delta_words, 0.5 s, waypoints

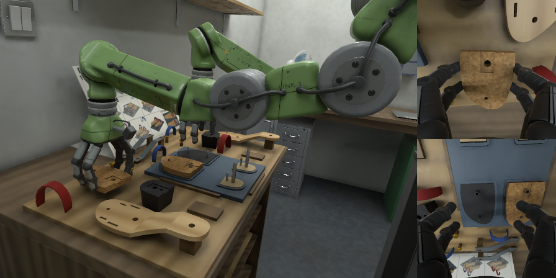R -11 255 785, 0 100 0, -43 0 -90, 95, tips 19 -56 147, 18 55 147, -18 55 147, -18 -56 147. L -218 314 597, 0 100 0, -53 0 -85, 77, tips 18 47 147, 18 -46 147, -18 -45 147, -18 46 147. Base. Camera 365, 2 33 94, 100 -7 0

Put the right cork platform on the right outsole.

R right 64 up 10 away 137 tipaway 0 open 1t500500500i500501500m500501500r500500500 L right 99 up 49 away 95 ccw 3 close 15t500477497i500535493m500536492r500464493 B500500500
